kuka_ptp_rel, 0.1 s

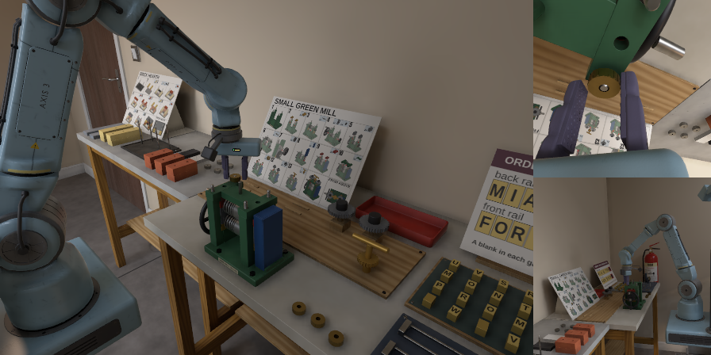R joints 19 15 9 117 -17 57 -64, 460 -78 1033, 0 2 -100, -64 77 2, 32. Torso joints 517. Base. Camera 0 -670 1369, 64 64 -42, 71 -71 -1

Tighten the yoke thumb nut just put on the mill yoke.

PTP_REL {A1 1.70, A2 0.19, A3 1.69, A4 -0.01, A5 -1.03, A6 0.45, A7 -10.31}
